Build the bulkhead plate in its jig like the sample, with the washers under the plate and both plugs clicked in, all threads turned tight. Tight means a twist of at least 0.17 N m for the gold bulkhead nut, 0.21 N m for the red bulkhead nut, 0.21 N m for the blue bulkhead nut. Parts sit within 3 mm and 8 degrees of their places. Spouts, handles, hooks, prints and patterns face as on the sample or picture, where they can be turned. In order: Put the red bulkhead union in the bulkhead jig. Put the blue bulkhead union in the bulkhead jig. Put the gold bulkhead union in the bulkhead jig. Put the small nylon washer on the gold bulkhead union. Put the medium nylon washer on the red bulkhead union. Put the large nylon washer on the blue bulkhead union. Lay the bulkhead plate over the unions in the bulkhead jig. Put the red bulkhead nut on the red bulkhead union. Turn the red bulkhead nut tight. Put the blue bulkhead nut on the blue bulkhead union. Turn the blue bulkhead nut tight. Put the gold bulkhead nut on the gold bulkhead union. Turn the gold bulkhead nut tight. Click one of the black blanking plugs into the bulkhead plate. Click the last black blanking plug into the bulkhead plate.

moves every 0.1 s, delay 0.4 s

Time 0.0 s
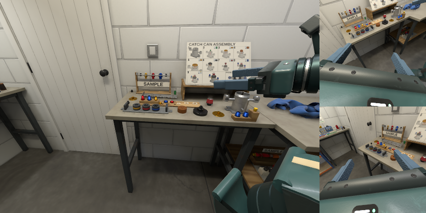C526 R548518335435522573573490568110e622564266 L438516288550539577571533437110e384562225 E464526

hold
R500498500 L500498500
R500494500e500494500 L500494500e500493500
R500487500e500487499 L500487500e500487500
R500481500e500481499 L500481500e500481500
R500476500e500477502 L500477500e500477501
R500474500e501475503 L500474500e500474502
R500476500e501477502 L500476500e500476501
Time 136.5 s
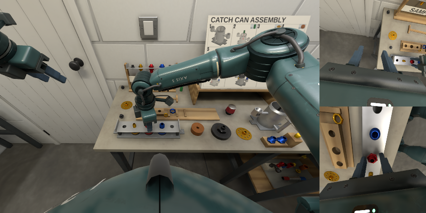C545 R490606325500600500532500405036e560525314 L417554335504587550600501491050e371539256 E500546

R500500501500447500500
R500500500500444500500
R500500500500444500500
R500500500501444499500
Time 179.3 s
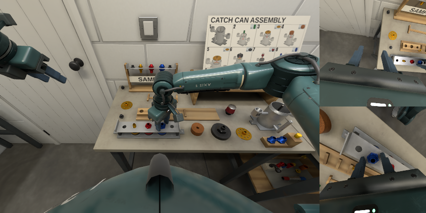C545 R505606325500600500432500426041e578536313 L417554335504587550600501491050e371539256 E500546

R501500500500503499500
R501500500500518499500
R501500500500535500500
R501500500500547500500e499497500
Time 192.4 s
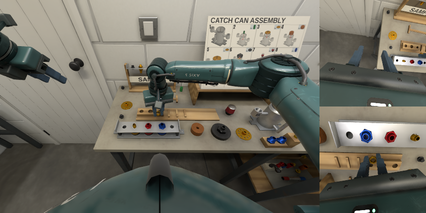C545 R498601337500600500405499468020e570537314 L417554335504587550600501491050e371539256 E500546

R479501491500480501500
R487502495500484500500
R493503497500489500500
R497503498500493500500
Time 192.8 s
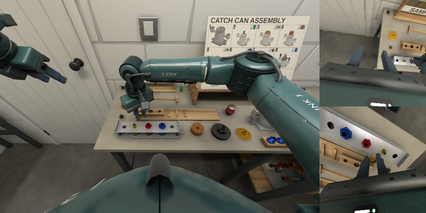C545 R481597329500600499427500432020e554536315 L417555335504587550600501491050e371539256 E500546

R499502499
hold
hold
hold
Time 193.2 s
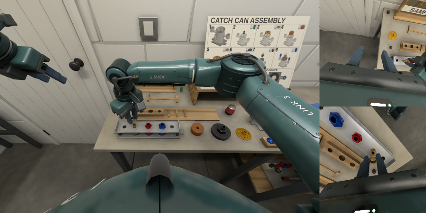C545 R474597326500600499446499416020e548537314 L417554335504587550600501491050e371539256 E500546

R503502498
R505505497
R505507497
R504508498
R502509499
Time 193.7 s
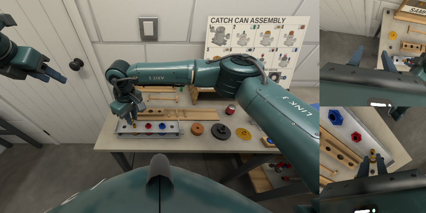C545 R474598326500600499448499414020e548537314 L417554335504587550600501491050e371539256 E500546

R501509500
R500508500
R500506500
R500505500
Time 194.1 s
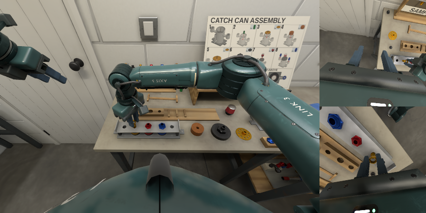C545 R476601324500600499448499414020e550538314 L417554335504587550600501491050e371539256 E500546

R500503500
R500502500
hold
hold
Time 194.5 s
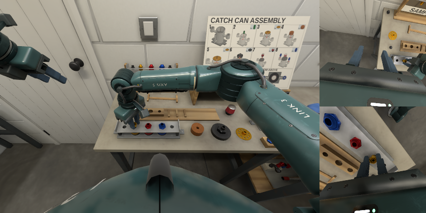C545 R476604324500600499448499414020e550540314 L417554335504587550600501491050e371539256 E500546

R500500499501511500500
R499500499501524500500
R499500499500538500500
R498500499500549500500
R498500499500554500500
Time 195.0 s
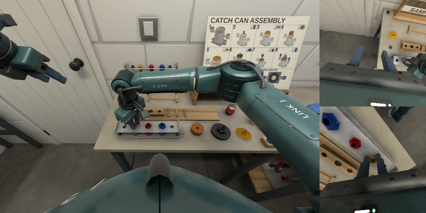C545 R476605324500600499448499414020e550541314 L417554335504587550600501491050e371539256 E500546

R498500499500556501500e499498500
R498500500500556501500
R498500500500555500500
R498500500499556500500
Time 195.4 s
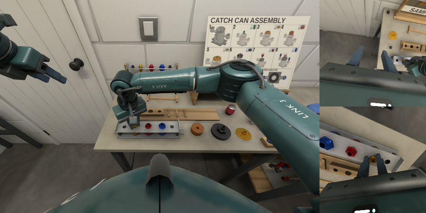C545 R475605324500600500412500452020e549541314 L417554335504587550600501491050e371539256 E500546

R498500501499556500500
R498500501500557500500
R499500501500556500500
R499500501500556500500
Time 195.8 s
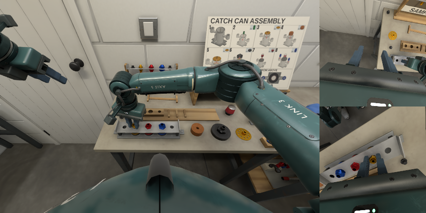C545 R474605324500600500406500533020e549540314 L417555335504587550600501491050e371539255 E500546

R500500502500556500500
R500500502500556500500e500496500
R501500502500555500500
R501500501500556500500
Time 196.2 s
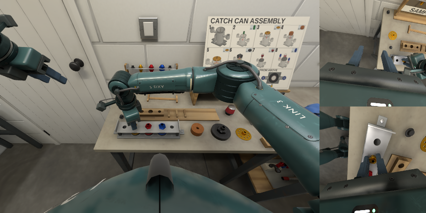C545 R474605325500600500462500592020e548541314 L417555335504587550600501491050e371539255 E500546

R501500501500557500500
R502500501500556500500
R502500500500555500500
R502500500500555500500
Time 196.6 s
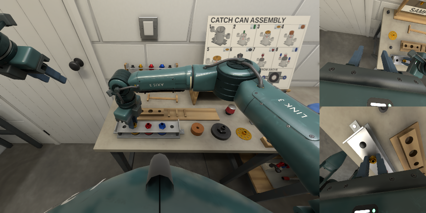C545 R474605326500600500542500591020e548539314 L417554335504587550600501491050e371539256 E500546

R502500500499556500500
R502500499499557501500
R502500498500556500500
R502500498500556500500
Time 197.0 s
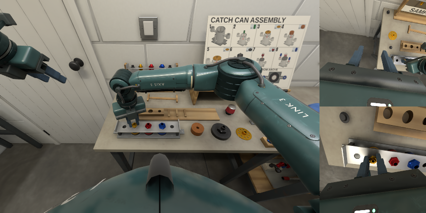C545 R474605326500600500596500529020e548539314 L417554335504587550600501491050e371539256 E500546

R501500498500553500500
R501500498499544500500
R500500498499531500500
R500500499500517500500
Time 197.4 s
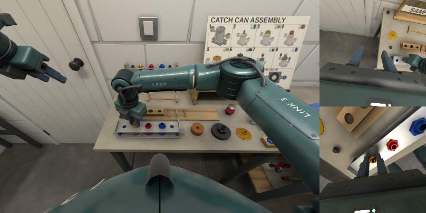C545 R475605326500600500585500448020e549539314 L417554335504587550600501491050e371539256 E500546

hold
hold
R500500500500500500511
hold
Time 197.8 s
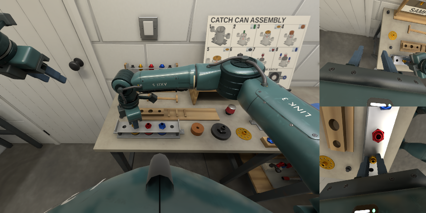C545 R476605325500600500537500407020e550538314 L417554335504587550600501491050e371539256 E500546

hold
R500500500
R500500500500497500500
R500500501500482500500
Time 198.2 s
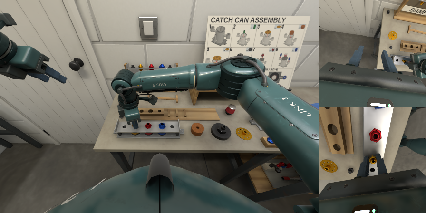C545 R476605325500600500532500405021e550538314 L417554335504587550600501491050e371539256 E500546

R499500501500466500500
R499500501500454500500
R498500501500447500500
R498500501500444500500
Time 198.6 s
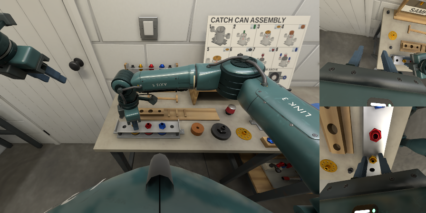C545 R476605325500600500534500406031e550538314 L417554335504587550600501491050e371539256 E500546

R498500500500444500500
R498500500500445500500
R498500500500444500500
R499500499500443500500
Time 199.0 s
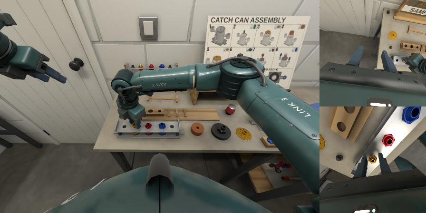C545 R475605326500600500583500444031e549539314 L417554335504587550600501491050e371539256 E500546

R499500499500445500500
R499500499500444500500
R499500499500444500500
R500499499500444500500
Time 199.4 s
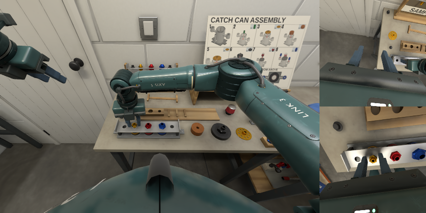C545 R474605326500600500597500525031e548539314 L417554335504587550600501491050e371539256 E500546

R500499499500444500500
R501500499500444500500
R501500499500444500500
R501500500500444500500
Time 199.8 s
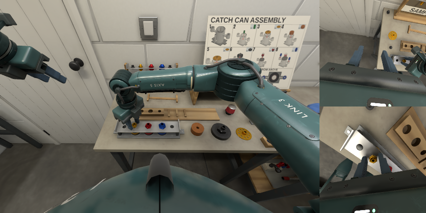C545 R474605325500600500547500588031e548540314 L417554335504587550600501491050e371539256 E500546

R501500500500444500500
R501500500500444500500
R501500500500444500500
R501500500500444500500
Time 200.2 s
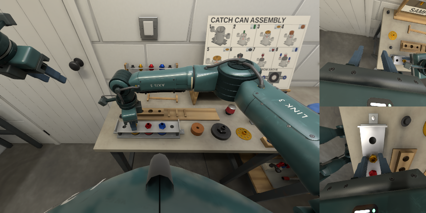C545 R474605325500600500466500594031e548540314 L417554335504587550600501491050e371539256 E500546

R500500500500444500500
R500500500500445500500
R500500501500445500500
R500500501500450500500
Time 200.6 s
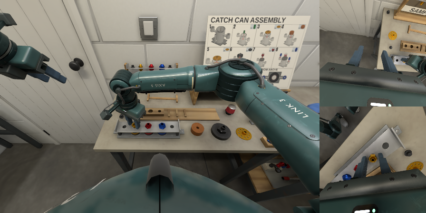C545 R475605325500600500407500538031e549540314 L417554335504587550600501491050e371539256 E500546

R500500500500457500500
R500500500500474500500
hold
hold
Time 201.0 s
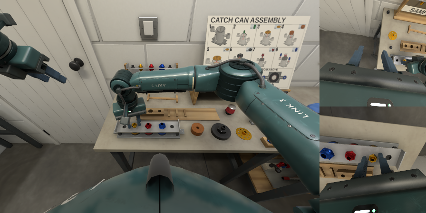C545 R475605325500600500409500458031e549540314 L417554335504587550600501491050e371539256 E500546

R500500500500500500500
hold
R500500500500500500469
hold
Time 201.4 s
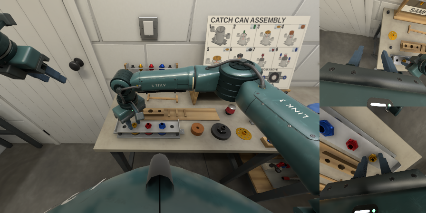C545 R475605325499600500434499425031e549540314 L417554335504587550600501491050e371539256 E500546

hold
hold
R500500500500503500500
R500500500500518500500
R500500500500535500500
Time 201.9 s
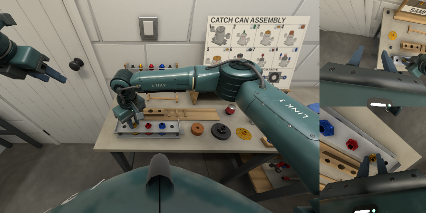C545 R475605325499600500434499425020e549540314 L417554335504587550600501491050e371539256 E500546

R500501500500546500500
R500501500500553500500
R500501500500556500500
R500501500500556500500
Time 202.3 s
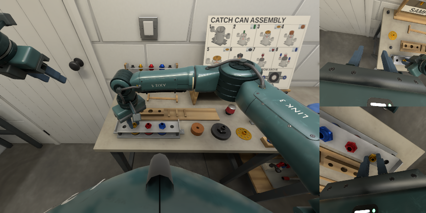C545 R475605325499600500421499438020e549540314 L417554335504587550600501491050e371539256 E500546

R500500500500556500500
R500500500500556500500
R500501500500556500500
R500500500500556500500
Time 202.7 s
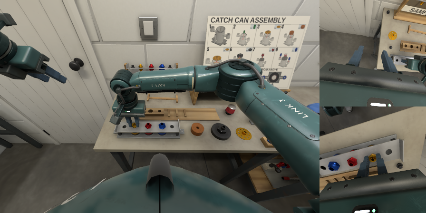C545 R475605325500600500401500512020e549540314 L417554335504587550600501491050e371539256 E500546

R500500500500556501500
R500500500500556501500
R500500500500556500500e500496500
R500501500500556500500
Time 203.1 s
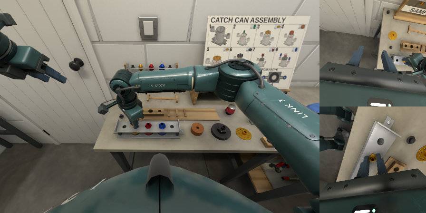C545 R475605325500600500442500581020e549540314 L417554335504587550600501491050e371539256 E500546

R500500500500556500500
R500500500500556500500
R500500500500556500500
R500500500500556500500
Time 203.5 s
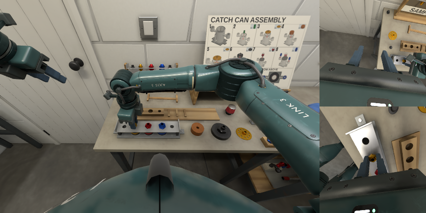C545 R475605325500600500521500598020e549539314 L417554335504587550600501491050e371539256 E500546

R500500500500557500500
R500500500500556500500
R500500500500555500500
R500500500500556500500
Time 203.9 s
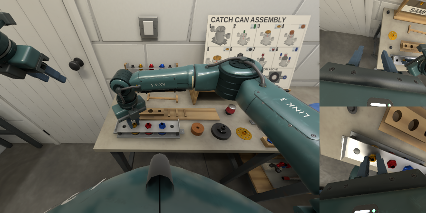C545 R475605325500600500587500550020e549539314 L417554335504587550600501491050e371539256 E500546

R500500500500557500500
R500500500500555500500
R500500500500550500500
R500500500500543500500
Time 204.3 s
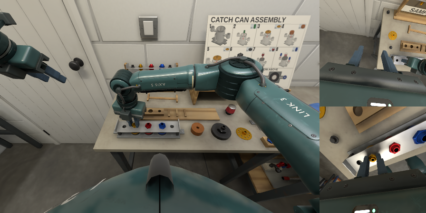C545 R475605325500600500595500469020e549539314 L417554335504587550600501491050e371539256 E500546

R500500500500526500500
hold
hold
R500500500500500500500
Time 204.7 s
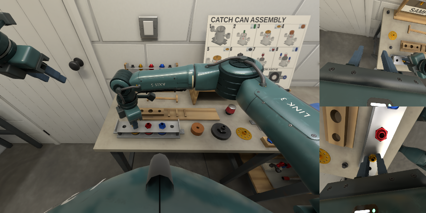C545 R475605325500600500546500411020e549538314 L417554335504587550600501491050e371539256 E500546

R500500500500500500511
hold
hold
hold
R500500500500497500500
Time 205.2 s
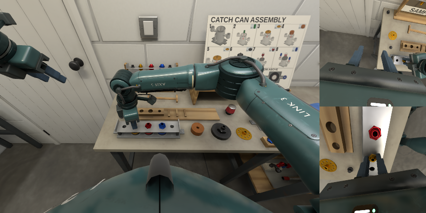C545 R475605325500600500532500405020e549538314 L417554335504587550600501491050e371539256 E500546

R500500500500482500500
R500500500500466500500
R500500500500454500500
R500500500500447500500
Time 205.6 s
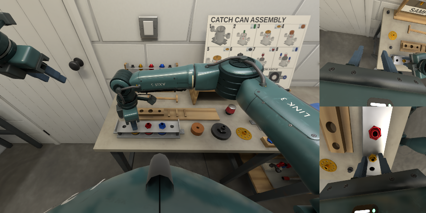C545 R475605325500600500532500405031e549538314 L417554335504587550600501491050e371539256 E500546

R500500500500445500500
R500500500500445500500
R500500500500445500500
R500500500500444500500
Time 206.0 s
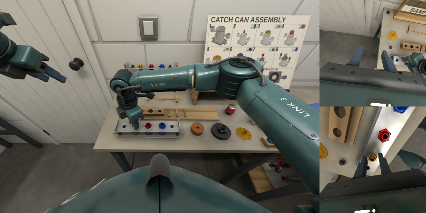C545 R475605325500600500570500428031e549539314 L417554335504587550600501491050e371539256 E500546

R500500500500444500500
R500500500500443500500
R500500500500443500500
R500500500500444500500
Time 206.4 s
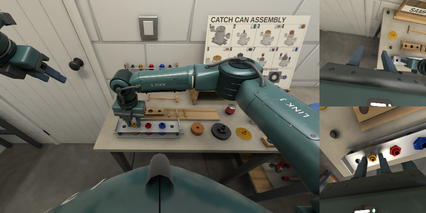C545 R475605325500600500600500503031e549539314 L417554335504587550600501491050e371539256 E500546

R500500500500444500500
R500500500500444500500
R500500500500444500500
R500500500500444500500
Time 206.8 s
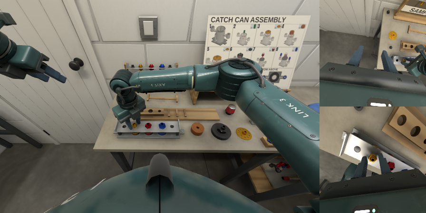C545 R475605325500600500565500576031e549539314 L417554335504587550600501491050e371539256 E500546

R500500500500444500500
R500500500500444500500
R500500500500444500500
R500500500500444500500
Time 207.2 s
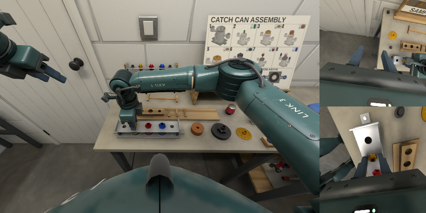C545 R475605325500600500487500599031e549539314 L417554335504587550600501491050e371539256 E500546

R500500500500444500500
R500500501500444500500
R500500501500443500500
R500500500500445500500
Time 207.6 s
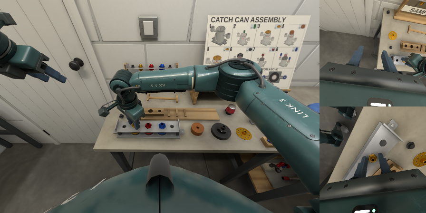C545 R475605325500600500418500557031e549540314 L417554335504587550600501491050e371539256 E500546

R500500500500450499500
R500500500500458499500
R500500500500475500500
R500500500500490500500
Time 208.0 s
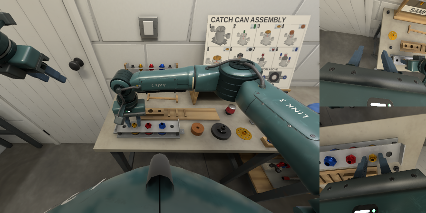C545 R475605325499600500403499476031e549540314 L417554335504587550600501491050e371539256 E500546

hold
hold
R500500500500501500469
hold
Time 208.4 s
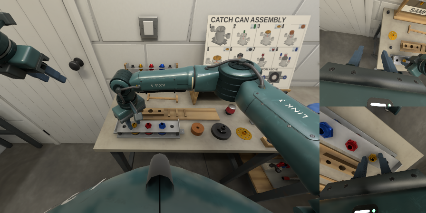C545 R475605325500600500433500426031e549540314 L417554335504587550600501491050e371539256 E500546

hold
hold
R500500500500503500500
R500500500500518500500
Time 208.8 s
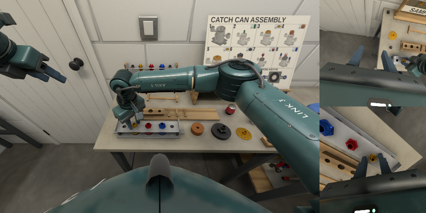C545 R475605325500600500434500425023e549540314 L417554335504587550600501491050e371539256 E500546

R500501500500535500500
R500501500500546500500
R500501500500553500500
R500501500500555500500
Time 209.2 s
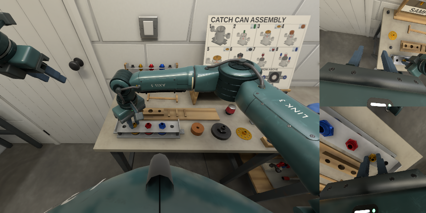C545 R475605325500600500432500426020e549540314 L417554335504587550600501491050e371539256 E500546

R500501499500556501500
R500501499500556501500
R500501500500556500500
R499501500500556500500
